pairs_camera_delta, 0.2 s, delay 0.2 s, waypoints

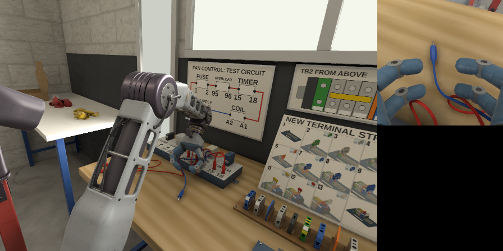R -17 167 708, -27 85 -45, -94 -15 29, 37, tips 19 -27 130, 18 26 130, -18 26 131, -18 -27 131. Base. Camera 1246, 5 -95 -32

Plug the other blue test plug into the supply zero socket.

position x=-1 y=+6 z=-5 rotation rx=+0.0 ry=+0.1 rz=+0.0 grip=-8 thumb thumb_x=+0 thumb_y=+5 thumb_z=+0 index index_x=+0 index_y=-5 index_z=+0 middle middle_x=+0 middle_y=-5 middle_z=+0 ring ring_x=+0 ring_y=+5 ring_z=+0
